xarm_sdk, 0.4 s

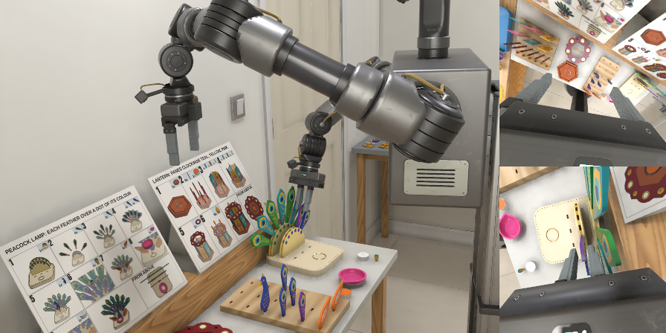R 429 -453 894, 14 38 -91, 94 -35 0, 20. L 584 113 1245, 0 0 -100, 0 -100 0, 110. Base. Camera 100 1225 1571, 27 -92 -29, -96 -27 -6
right.set_servo_cartesian([429.3, -453.2, 894.4, 179.8, -24.0, 69.8])
right.set_gripper_position(152)
left.set_servo_cartesian([584.0, 112.9, 1245.0, -180.0, 0.0, 0.0])
left.set_gripper_position(850)
base.move(0.0, 0.0, 0.0)

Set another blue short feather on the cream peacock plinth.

right.set_servo_cartesian([424.5, -448.7, 924.4, 179.7, -22.6, 70.1])
left.set_servo_cartesian([584.2, 113.0, 1244.8, -180.0, 0.0, 0.0])
